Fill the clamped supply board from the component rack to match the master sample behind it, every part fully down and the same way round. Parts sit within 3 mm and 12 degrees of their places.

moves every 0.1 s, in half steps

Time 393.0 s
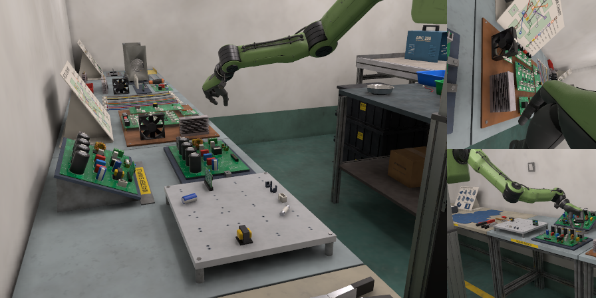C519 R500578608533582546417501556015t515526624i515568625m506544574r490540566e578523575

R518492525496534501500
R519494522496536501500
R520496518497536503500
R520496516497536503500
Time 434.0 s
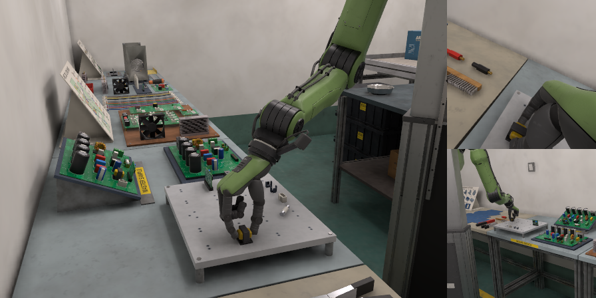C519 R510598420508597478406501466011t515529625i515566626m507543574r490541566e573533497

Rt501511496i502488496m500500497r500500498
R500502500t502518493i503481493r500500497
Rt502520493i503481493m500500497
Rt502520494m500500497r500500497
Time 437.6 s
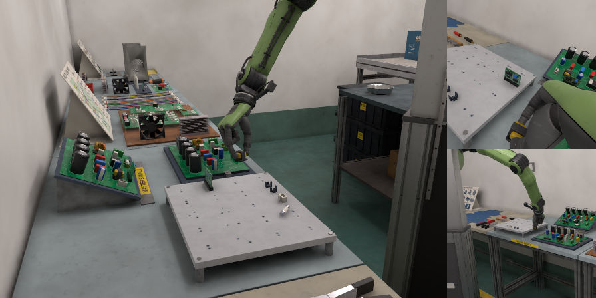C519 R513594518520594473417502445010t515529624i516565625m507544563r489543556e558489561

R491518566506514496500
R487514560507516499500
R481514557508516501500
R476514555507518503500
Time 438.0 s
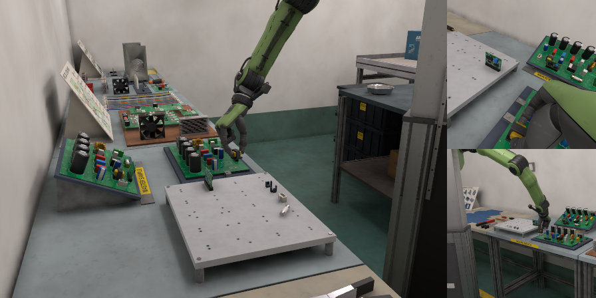C519 R510598531518595475411505454010t515529624i516565625m507544563r489543556e560490561

R475512548507518503500
R476510540507516503500
R481508529505514502500
R487506519504510502500
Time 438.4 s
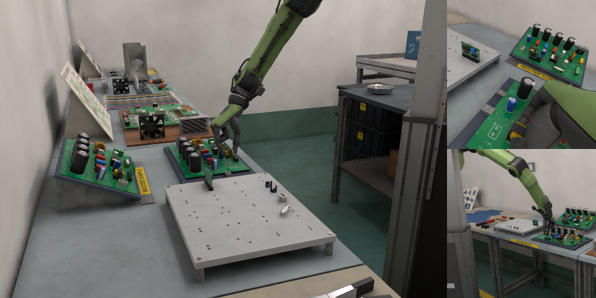C519 R505600539514596477407506464010t515529624i516565625m507544563r489543556e560493559

R494502508
hold
hold
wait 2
R498504499501502503500
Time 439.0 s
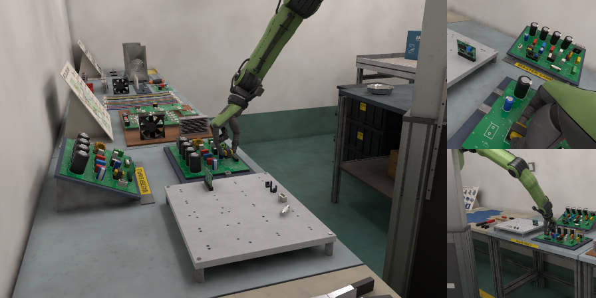C519 R504600540514597478406505465010t515529624i516565625m507544563r489543556e560493559

R496508498500502504500
R497512497500502504500
R495512496500502504500
R497510497500502504500
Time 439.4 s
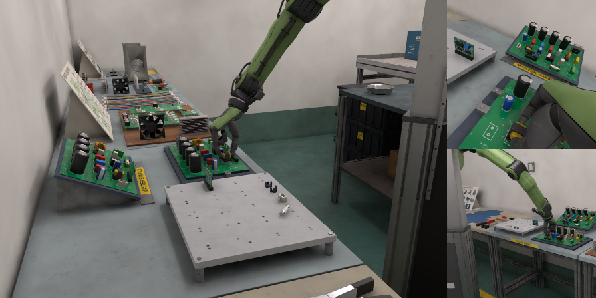C519 R503603539511597478406503467010t515529624i516565625m507544563r489543556e562496558

R496506498
R498502499
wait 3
R502500501
hold
R503500503
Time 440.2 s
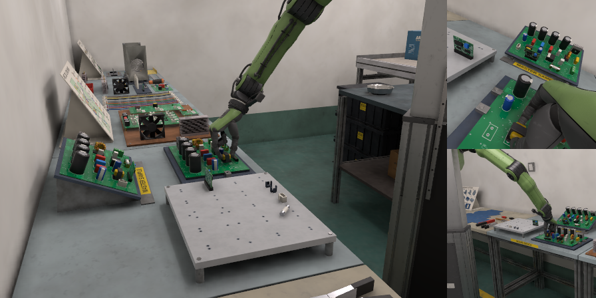C519 R503603539510597478406502467010t515529624i516565625m507544563r489543556e562498557

hold
R502500501499500502500
R501502498
R501504498
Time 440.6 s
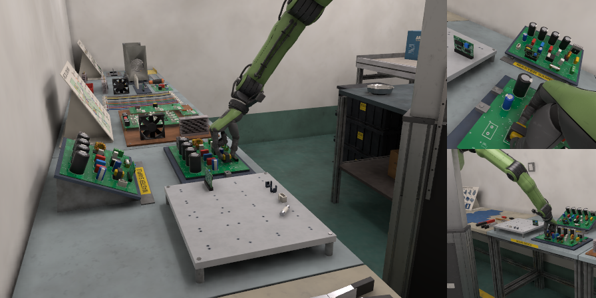C519 R503604539510597477406501467010t515529624i516565625m507544563r489543556e562498557

R500504500
R500504500501500503500
hold
R500502500
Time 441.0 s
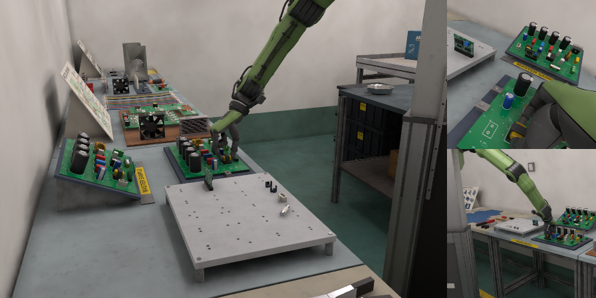C519 R503604539509597478406501467010t515529624i516565625m507544563r489543556e563499556

R500502500
hold
hold
hold
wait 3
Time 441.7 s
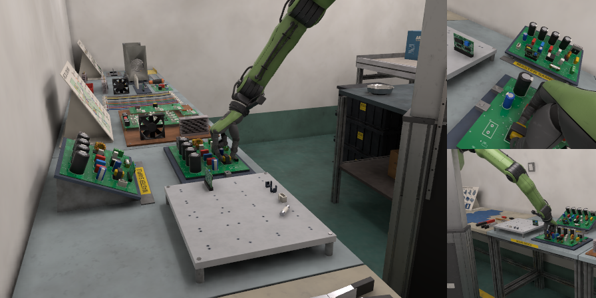C519 R503605539508597478406500467010t515530624i516565625m507544563r489543556e563500556

R500502500
hold
R500504500502500501500
hold
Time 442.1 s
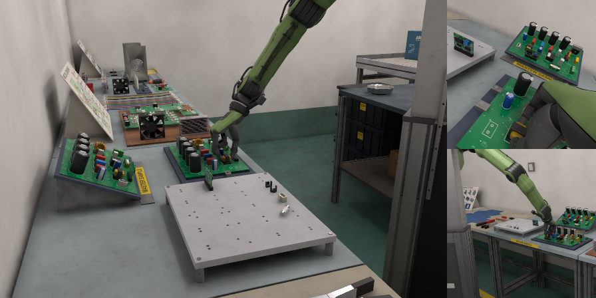C519 R503605539508597478406500467010t516529624i516564625m507544563r489543556e563500556

R500504500
R500500500
hold
hold
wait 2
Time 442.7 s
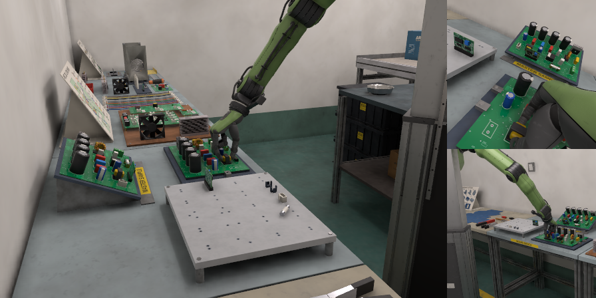C519 R503605539508597478406500467010t516529624i516564625m507544563r489543556e563500556

hold
R498500499t500510498i501491498
R498498499t500501500i500500501
R500498500498500499500t500499500i500502500
R500496500t500498500i500503500
R500492500496500498500t500497499i500503499
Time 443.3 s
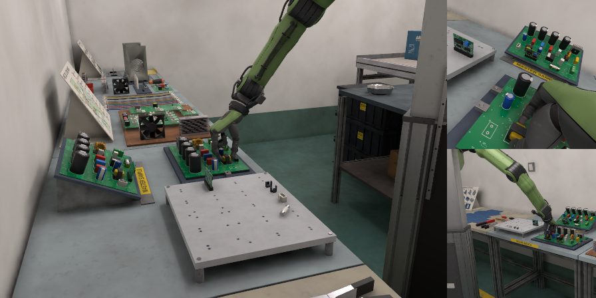C519 R503604539509597478406501467014t516527625i515567625m507544563r489543556e563499556

R498482499495498496500
R500472500492498494500i500501500
R497468501489498491500t500498500m500499503r500499503
R499478502i500501500m500499506r501498506
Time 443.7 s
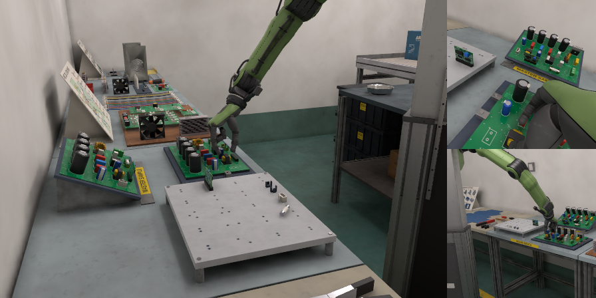C519 R503599539513595472406503466017t515524624i515569625m507544564r489542557e560495558

R500490500i500501500r501497507
Rm499500506r500499506
Rm499500506r500500504
R501498498t500503500i500498500r500500503
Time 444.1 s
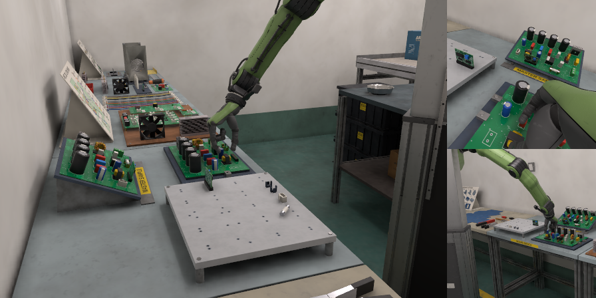C519 R503598539514595472406503465018t515524624i515570625m506543572r490540565e560494558

R492492492503494503500t500504500i500497500
R484484486507488505500
R479478473508480506500t500503500i500497500
R480474461510478507500i499496500
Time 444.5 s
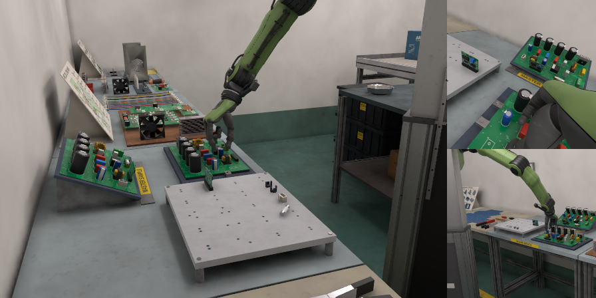C519 R499595536513597477410502456012t516528624i516567625m506543574r490540566e557491559

R487482451509480508500t500503499i500496499
R493490442508484508500t500501500i500498500
R499500438507490510500t500503499i501496499
R504504436507496510500t500510498i501490497m500500498r500500497
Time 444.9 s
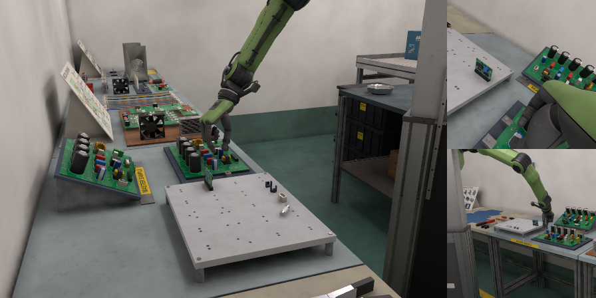C519 R498594524509598484415500447007t516531623i516563625m506543574r490540566e554488558

R504508436505500509500t499500500i500499500m500500501r500501500
R502506440507504510500t500505499i500495499m500500499r500501499
R498506449509506508500t500497501i499504501m500501501r500500502
R494504454509506508500t500496501i499504501m500501501
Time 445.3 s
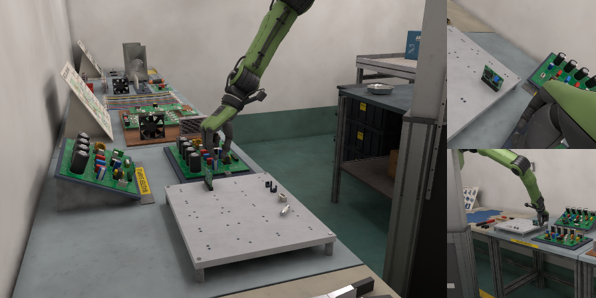C519 R498595513503599490414497450003t515534623i516560624m506543573r490540566e555491557

R492500459509506508500t500495502i499506502
R491496461511506509500m500500501
R491494466512506507500
R491492470512506507500
